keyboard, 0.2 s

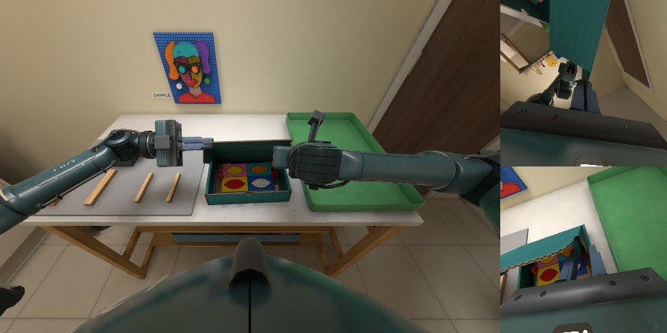R 109 329 365, 1 62 78, 100 4 -4, 22. L -104 276 350, 100 0 4, -3 -71 70, 2. Base. Head 0 46. Camera 498, 0 72 70, 100 0 0

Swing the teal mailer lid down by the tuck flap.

R> d1 r3 s4 L> f1 i1 x2
